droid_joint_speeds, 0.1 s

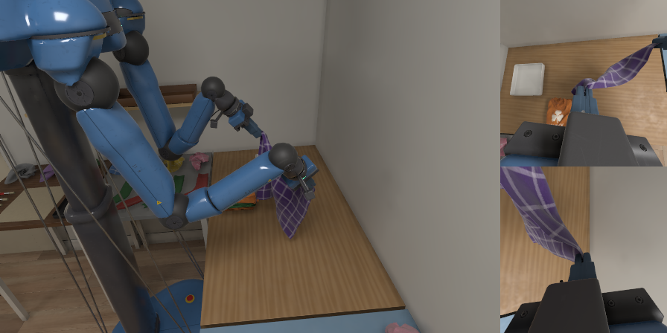R joints -1 12 108 25 -85 -98, 599 -109 353, 51 44 -74, 79 11 61, 2. L joints -30 7 139 -24 -112 -3, 466 89 454, 62 7 -78, -22 -94 -26, 2. Torso joints 839. Camera 319 -837 895, 10 84 -53, 99 -15 -5

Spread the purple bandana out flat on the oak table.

[-0.09, 0.10, 0.02, -0.15, -0.23, -0.17, 0.99, 0.14, -0.24, 0.13, 0.21, 0.12, -0.36, 1.00, 0.000]
